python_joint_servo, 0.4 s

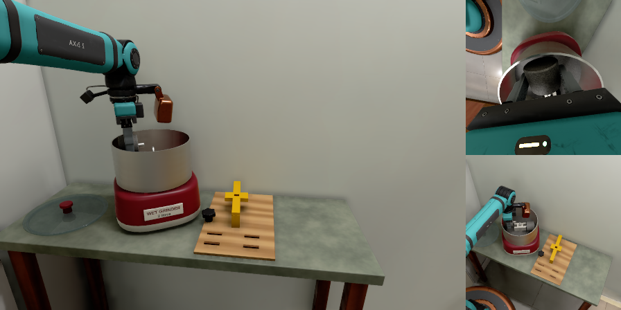R joints -8 -11 109 0 82 60, 542 71 212, 0 0 -100, 78 62 0, 59. Camera -68 -393 460, 90 26 -35, 28 -96 1
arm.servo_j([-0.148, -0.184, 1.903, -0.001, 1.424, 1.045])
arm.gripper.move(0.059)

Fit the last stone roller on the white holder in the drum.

arm.servo_j([-0.144, -0.184, 1.906, 0.000, 1.420, 1.039])
arm.gripper.move(0.050)
